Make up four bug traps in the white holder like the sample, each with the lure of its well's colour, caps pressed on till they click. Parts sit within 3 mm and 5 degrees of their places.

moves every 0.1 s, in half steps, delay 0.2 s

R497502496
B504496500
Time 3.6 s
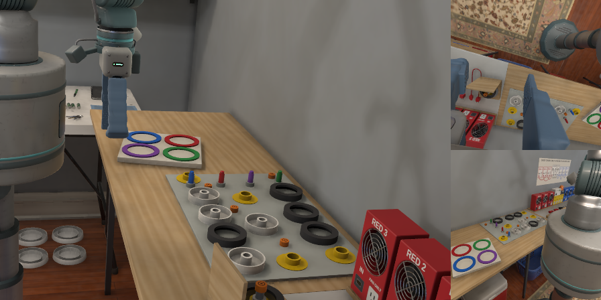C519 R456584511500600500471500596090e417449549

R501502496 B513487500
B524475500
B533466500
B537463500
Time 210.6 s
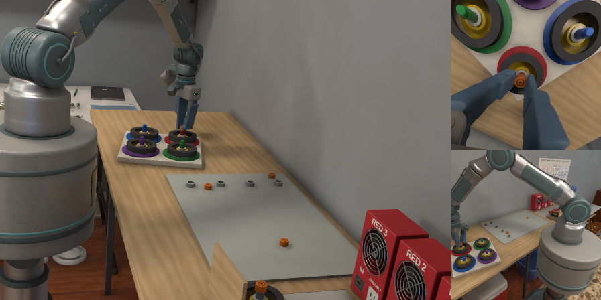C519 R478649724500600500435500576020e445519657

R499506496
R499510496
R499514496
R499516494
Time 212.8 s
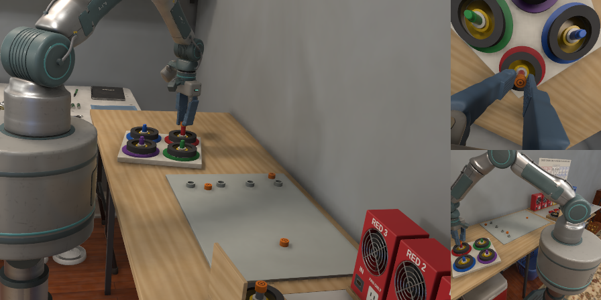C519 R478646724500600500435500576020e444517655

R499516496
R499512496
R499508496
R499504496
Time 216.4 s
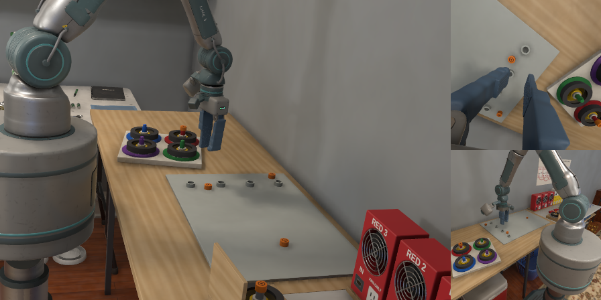C519 R501639643500600500442500582031e461494612

R498568498
R498540498
hold
R499504496
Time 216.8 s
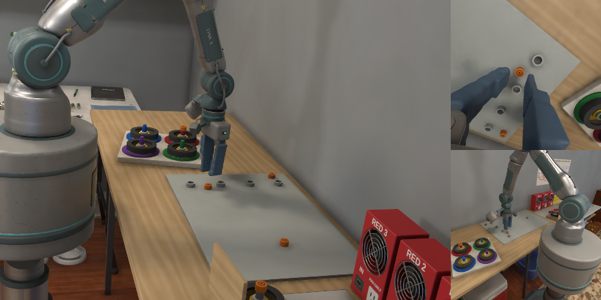C519 R503653639499600500443500582031e469503615

hold
R500502498
hold
hold
R501512496502500500500
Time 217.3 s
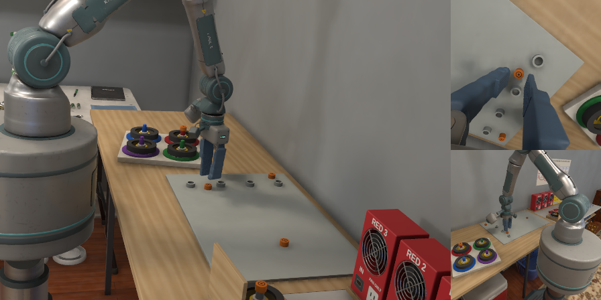C519 R502654639500600500443500582031e469503615

R501524496
R501534496
R501534496
R501530496
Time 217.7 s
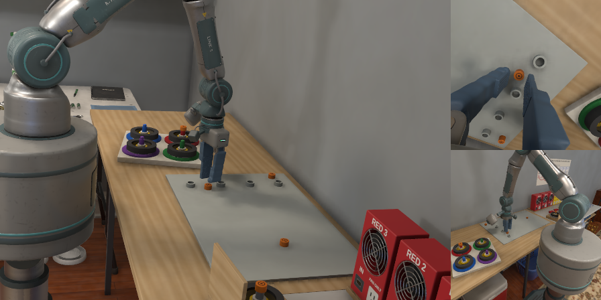C519 R503658639500600500443500582031e471506616

R499524496
R499514496
R499508496
hold
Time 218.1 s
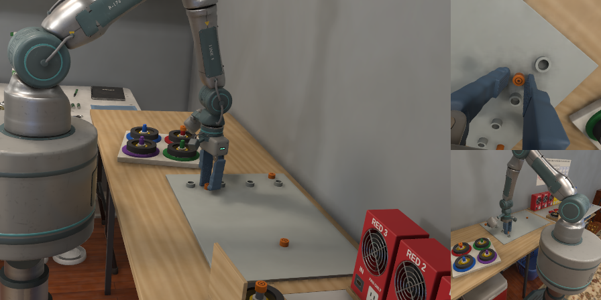C519 R503663639500600500443500582031e474509617

hold
R499504496500500500469
hold
hold
hold
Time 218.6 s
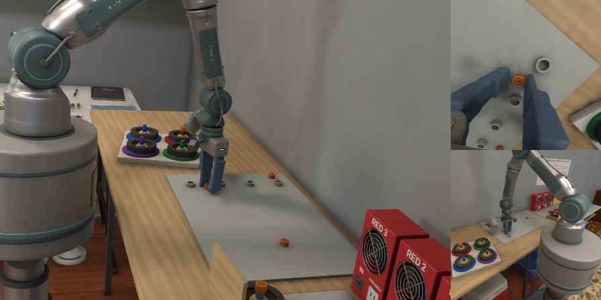C519 R503663639500600500443500582031e474510617

hold
hold
hold
hold
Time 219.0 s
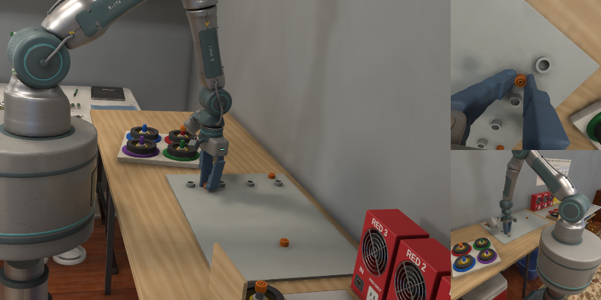C519 R503663639500600500443500582020e474510617

R499480496
R499454496
R496422501
R489410506
R476418533500498502500
R459442559
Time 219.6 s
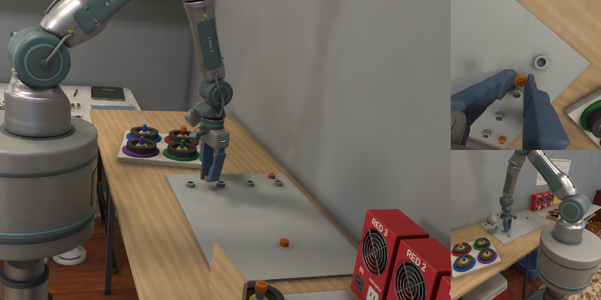C519 R503652639500600500443500582020e466500614

R443468581500496502500
R437484590
R435494593502496502500
R437498592502496502500
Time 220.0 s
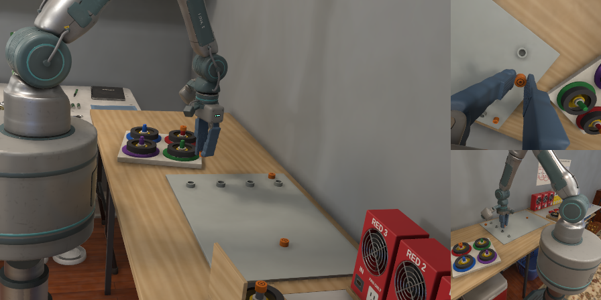C519 R494641652500600499442501581020e455494620

R435502593502496502500
R435502593
R436502595502496502500
R435500593
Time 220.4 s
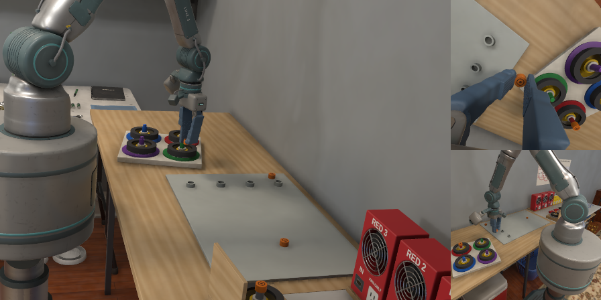C519 R480641673500600499440501580020e447495630

R433502593502496502500
R433502593
R436502595502496502500
R436500595502496502500
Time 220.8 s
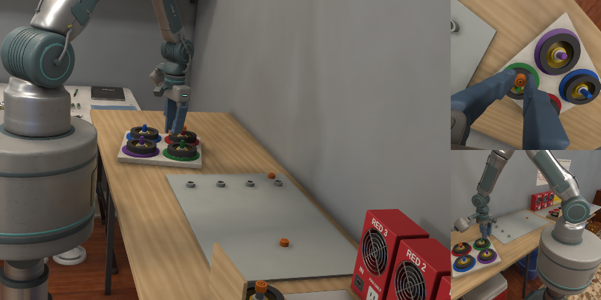C519 R467641692500600499438501579020e439497640

R435500593502496502500
R437500590502496500500
R442500583
R449500572502498502500
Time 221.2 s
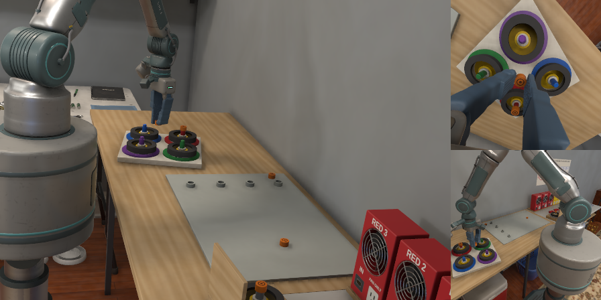C519 R456641709500600499437501577020e431502649

R466504546502498502500
R484508520
hold
R500502500
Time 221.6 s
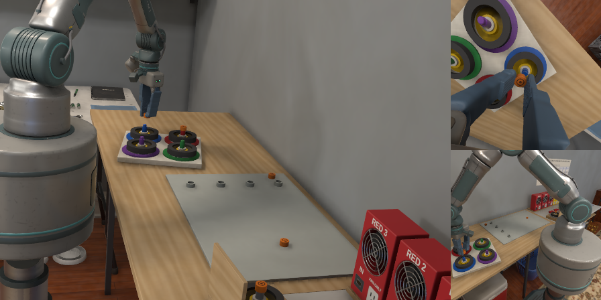C519 R447641722500600499435501576020e427506654

hold
hold
hold
hold
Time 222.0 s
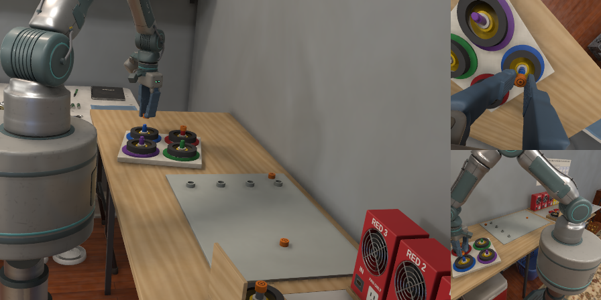C519 R447642723500600500435500576020e427506655

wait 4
R496512493
R496522491
R496528491
R497524495
R499518496
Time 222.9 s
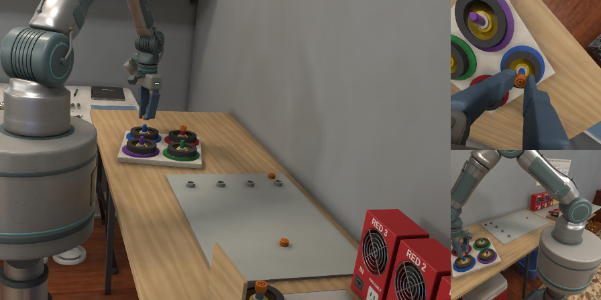C519 R446644722500600500435500576020e427508656

R499512496
R499508496
R499510496
R499512496
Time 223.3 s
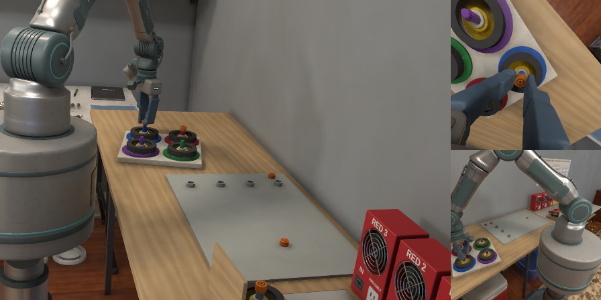C519 R446648722500600500435500576020e428509657

R499510496
R499504496
hold
R499504496
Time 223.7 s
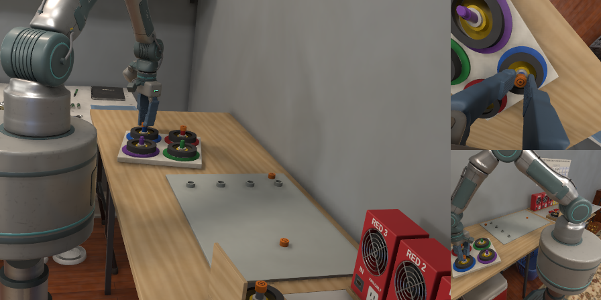C519 R446649722500600500435500576020e428510658

hold
hold
R499508496
R499510496
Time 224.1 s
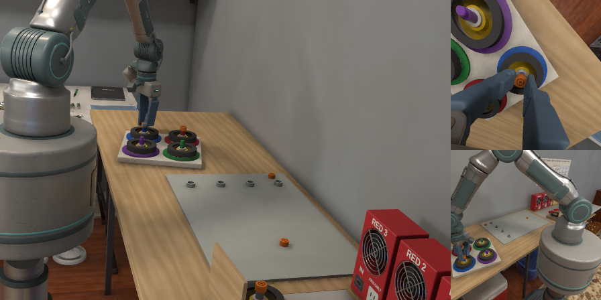C519 R446649722500600500435500576020e428510658

R499514494
R499516494
R499518494
R499518494
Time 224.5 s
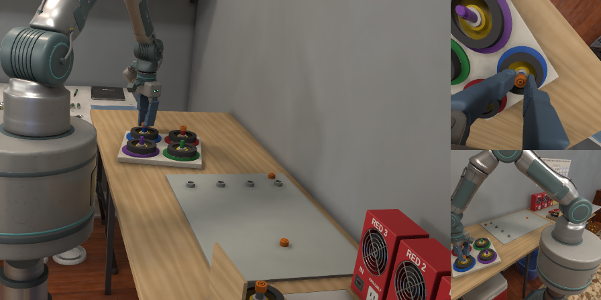C519 R446650722500600500435500576020e428511658

hold
hold
R499510494
R499500494
R499492494
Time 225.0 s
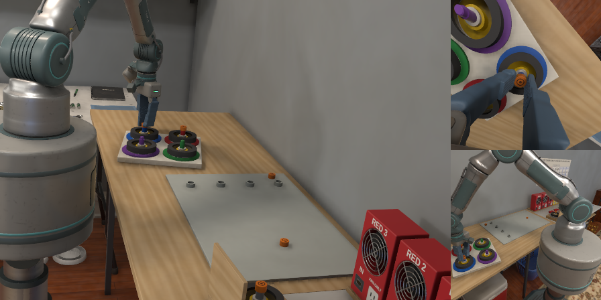C519 R446650722500600500435500576020e428511658

R501484494
R501478494
R499480494
R499488494
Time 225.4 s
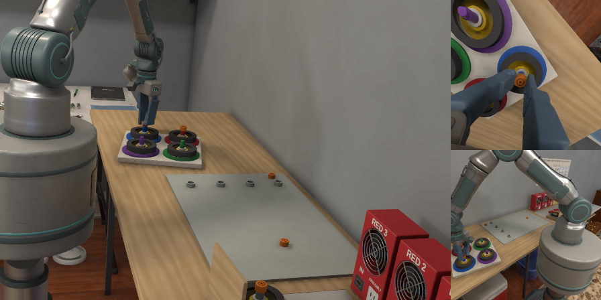C519 R446647722500600500435499576020e428509656

hold
hold
hold
hold
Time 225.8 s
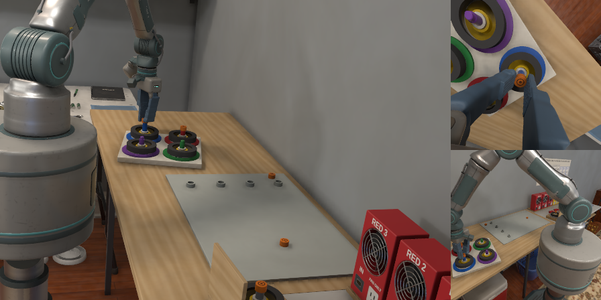C519 R446646722500600500435500576020e427508656

R499506496
R499514496
R499518496
R501518494
R499512494
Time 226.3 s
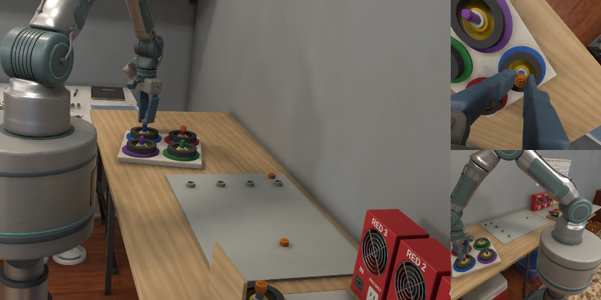C519 R446648722500600500435500576020e428509657

R499510494
hold
hold
hold
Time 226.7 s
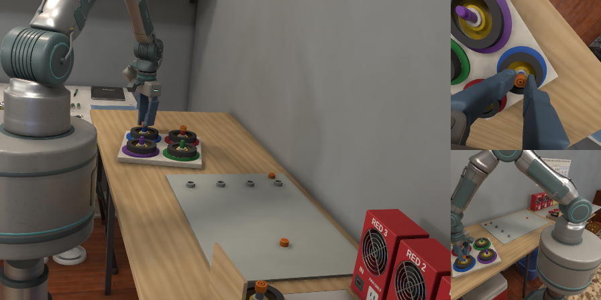C519 R446649722500600500435500576020e428510657

R497502496500500500511
R496502499
hold
hold
hold
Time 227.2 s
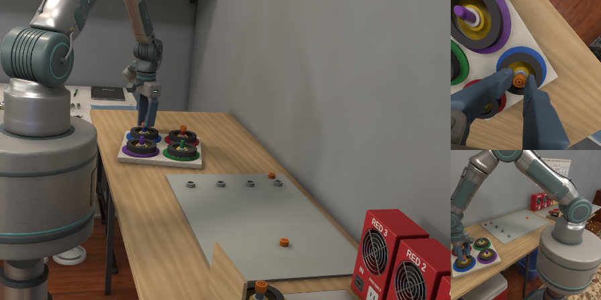C519 R446649722500600500435500576031e428510658

R500500498
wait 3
R499478496
R499454496
R501438494
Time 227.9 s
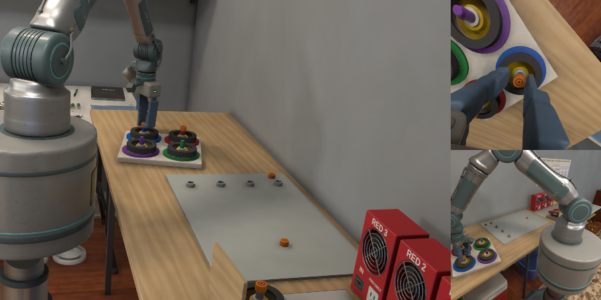C519 R446649722500600500435500576031e427510657

R505442487
R525454462
R543466432
R559478408
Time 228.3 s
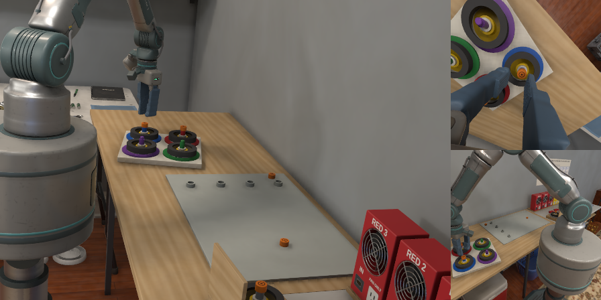C519 R447637720500600500435500576031e427502651

R565488399
R567498397
R567502397
R567502397
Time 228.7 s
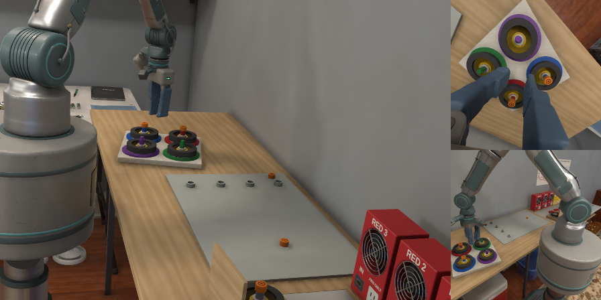C519 R460634701500600501435499576031e433495640

R567500397
R567502397
R567502397
R567502397
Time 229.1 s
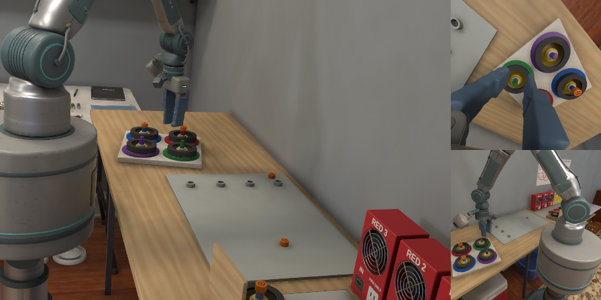C519 R473634681499600501435499576031e441491630

R566502395
R569500396498500498500
R568502394
R569502396
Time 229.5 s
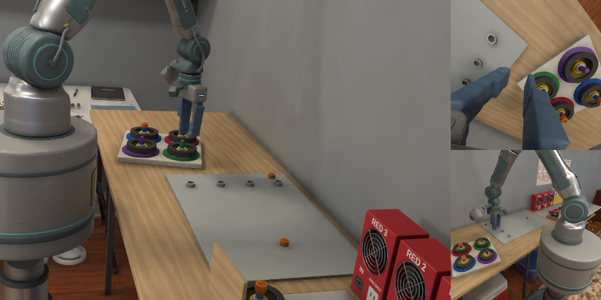C519 R487634661499600501435499576031e448490620

R567502397
R567502397
R568502394
R568502394
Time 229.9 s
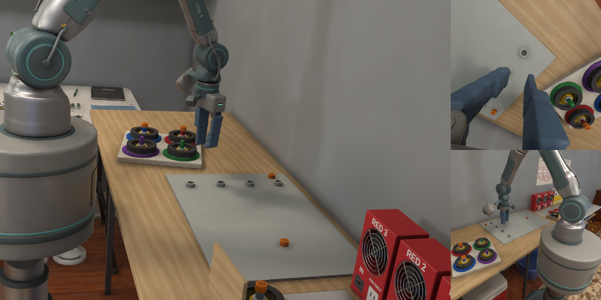C519 R502634639499600501435499576031e456490609

R569502396
R567502397
R569502396
R569502396
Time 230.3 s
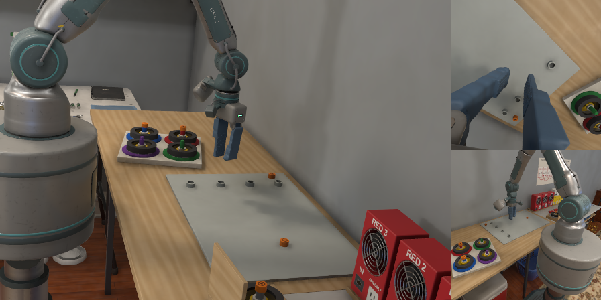C519 R514634621499600501435499576031e463492598

R569502396
R567502397
R567502397
R567502397
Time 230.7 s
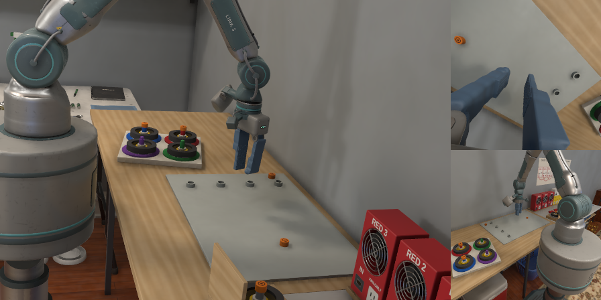C519 R529634598499600501435499576031e470496587

R569504396
R569508396
R565518399
R556536413
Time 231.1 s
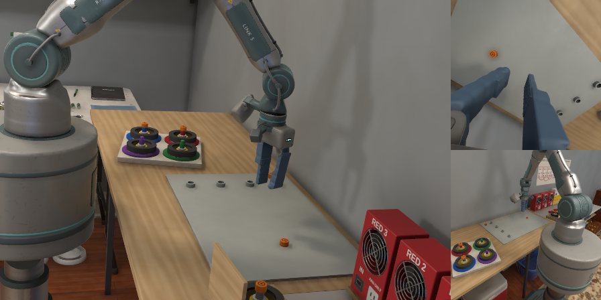C519 R541634581499600501435499576031e477503577

R545558430
R526580460
R511588483
R502570498
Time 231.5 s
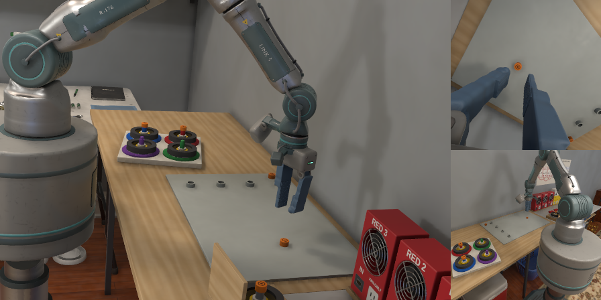C519 R551647567499600501435498576031e485514569

R498542498
R500516498
hold
R500502498
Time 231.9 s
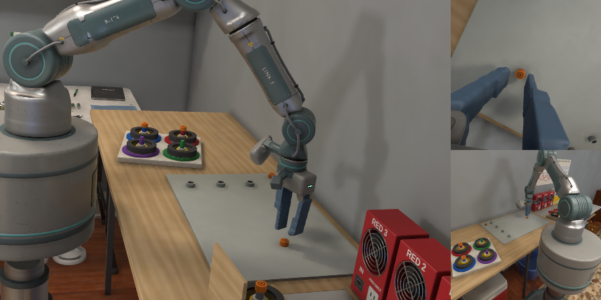C519 R551654567499600500435499576031e489520569

hold
hold
hold
R500502498
hold
R500504500
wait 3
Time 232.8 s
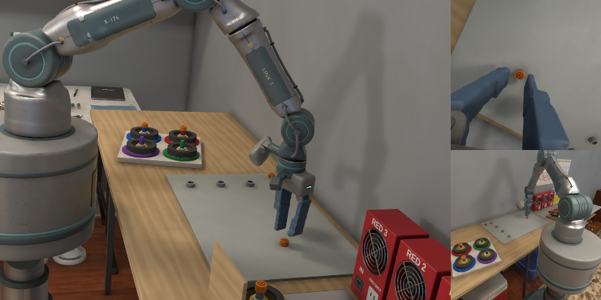C519 R551654567500600500435500576031e489520569

R500512498
R500524500
R500534500
R502532498
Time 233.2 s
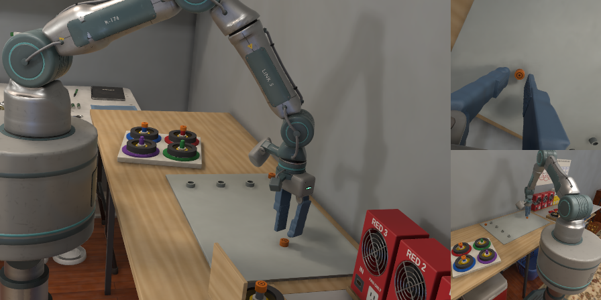C519 R551657567500600500435499576031e490522569

R501528496
R501522496
R502516498
R500510498
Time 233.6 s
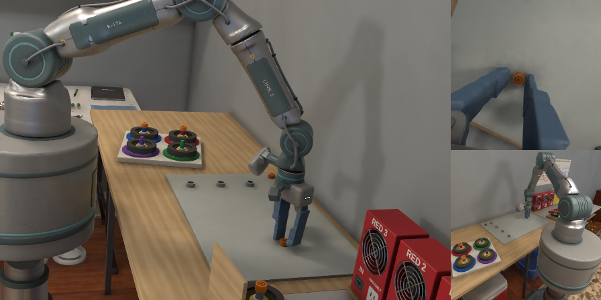C519 R551662567499600500435499576031e492526569

R500506498
hold
R499504496500500500469
hold
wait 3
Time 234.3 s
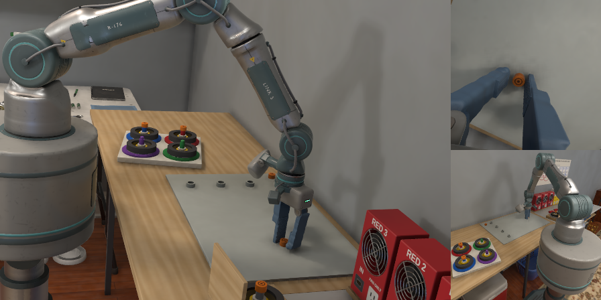C519 R551663567500600500435500576031e492527569

hold
hold
hold
hold
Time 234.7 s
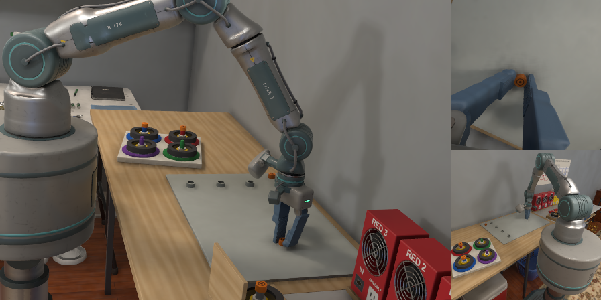C519 R551663567500600500435500576020e492527569

hold
R500478498
R500450498
R496418503
R490408512
R476420542
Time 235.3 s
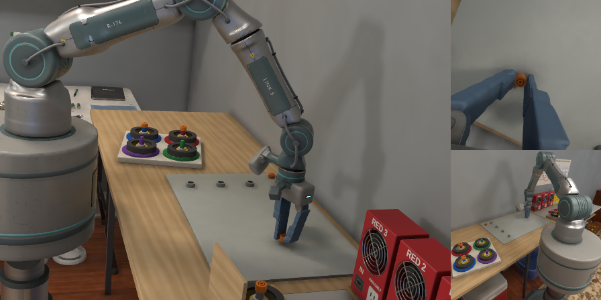C519 R551656567500600500435500576020e489520569

R460444572
R446472595
R441488602
R441498602
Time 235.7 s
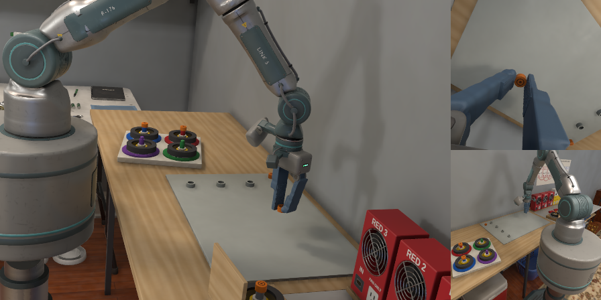C519 R544641580500600500435501576020e481508577

R441500602
R441502602
R442502604
R440502604
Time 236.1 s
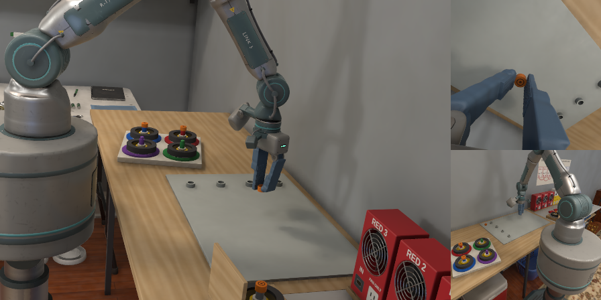C519 R534641598500600499435501576020e476502589

R442500604
R439502602
R441502602
R441502602
